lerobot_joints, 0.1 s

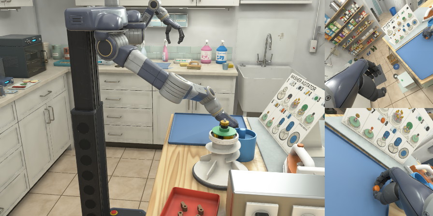R joints 17 62 -104 69 27 -58 83, 571 -47 22, 0 -1 -100, 100 -8 0, 13, tips 15 33 124, 24 62 125, 6 60 125, -10 40 65, -21 39 58. L joints 104 73 -34 117 94 -110 5, 281 422 406, 0 0 -100, -100 0 0, 40, tips 15 -19 124, 21 -74 125, 4 -75 125, -12 -75 122, -27 -77 109. Torso joints 747. Base. Camera 399 -1359 635, -10 94 -34, 99 10 0
{"right_j1.pos": 16.9, "right_j2.pos": 62.5, "right_j3.pos": -104.2, "right_j4.pos": 69.2, "right_j5.pos": 27.4, "right_j6.pos": -58.1, "right_j7.pos": 83.4, "right_grip.pos": 13, "right_thumb_x.pos": 15.2, "right_thumb_y.pos": 33.3, "right_thumb_z.pos": 124.0, "right_index_x.pos": 24.1, "right_index_y.pos": 61.7, "right_index_z.pos": 125.2, "right_middle_x.pos": 6.3, "right_middle_y.pos": 60.4, "right_middle_z.pos": 125.5, "right_ring_x.pos": -9.6, "right_ring_y.pos": 40.0, "right_ring_z.pos": 65.0, "right_little_x.pos": -21.4, "right_little_y.pos": 39.4, "right_little_z.pos": 58.5, "left_j1.pos": 103.7, "left_j2.pos": 73.2, "left_j3.pos": -34.4, "left_j4.pos": 116.5, "left_j5.pos": 93.9, "left_j6.pos": -109.7, "left_j7.pos": 5.3, "left_grip.pos": 42, "left_thumb_x.pos": 15.2, "left_thumb_y.pos": -19.5, "left_thumb_z.pos": 123.9, "left_index_x.pos": 21.0, "left_index_y.pos": -74.2, "left_index_z.pos": 125.1, "left_middle_x.pos": 4.1, "left_middle_y.pos": -74.6, "left_middle_z.pos": 125.2, "left_ring_x.pos": -12.4, "left_ring_y.pos": -74.9, "left_ring_z.pos": 121.7, "left_little_x.pos": -27.4, "left_little_y.pos": -77.3, "left_little_z.pos": 109.5, "t1.pos": 746.6, "forward.pos": 0.0, "left.pos": 0.0, "turn_left.pos": 0.0}

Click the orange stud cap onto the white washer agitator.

{"right_j1.pos": 16.9, "right_j2.pos": 62.5, "right_j3.pos": -104.3, "right_j4.pos": 69.2, "right_j5.pos": 27.4, "right_j6.pos": -58.0, "right_j7.pos": 83.4, "right_grip.pos": 0, "right_thumb_x.pos": 17.0, "right_thumb_y.pos": 52.1, "right_thumb_z.pos": 117.5, "right_index_x.pos": 22.2, "right_index_y.pos": 52.0, "right_index_z.pos": 122.4, "right_middle_x.pos": 5.3, "right_middle_y.pos": 50.4, "right_middle_z.pos": 121.5, "right_ring_x.pos": -9.7, "right_ring_y.pos": 40.0, "right_ring_z.pos": 62.0, "right_little_x.pos": -21.2, "right_little_y.pos": 39.3, "right_little_z.pos": 56.5, "left_j1.pos": 103.7, "left_j2.pos": 73.2, "left_j3.pos": -34.4, "left_j4.pos": 116.5, "left_j5.pos": 93.9, "left_j6.pos": -109.7, "left_j7.pos": 5.3, "left_grip.pos": 42, "left_thumb_x.pos": 15.3, "left_thumb_y.pos": -19.2, "left_thumb_z.pos": 124.0, "left_index_x.pos": 21.0, "left_index_y.pos": -73.4, "left_index_z.pos": 125.4, "left_middle_x.pos": 4.1, "left_middle_y.pos": -75.2, "left_middle_z.pos": 124.9, "left_ring_x.pos": -12.4, "left_ring_y.pos": -74.7, "left_ring_z.pos": 121.7, "left_little_x.pos": -27.2, "left_little_y.pos": -77.7, "left_little_z.pos": 109.4, "t1.pos": 746.6, "forward.pos": 0.1, "left.pos": 0.0, "turn_left.pos": 0.0}
